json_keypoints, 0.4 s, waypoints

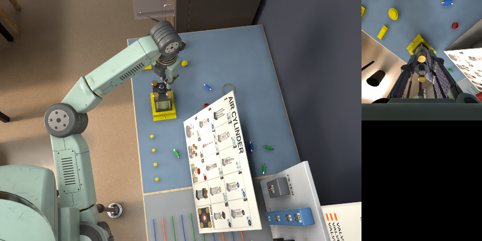R 507 505 1008, 0 0 -100, 69 -72 0, 25. Base. Camera 466 32 1938, 7 32 -95, 99 -14 2
{"arm": {"points": [506.7, 505.1, 1127.5, 491.3, 521.2, 1007.5, 522.1, 488.8, 1007.5]}, "base": [0.0, 0.0, 0.000]}

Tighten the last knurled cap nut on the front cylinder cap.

{"arm": {"points": [506.6, 504.5, 1146.3, 484.7, 500.4, 1026.3, 528.8, 508.3, 1026.4]}, "base": [-0.1, -0.3, 0.000]}
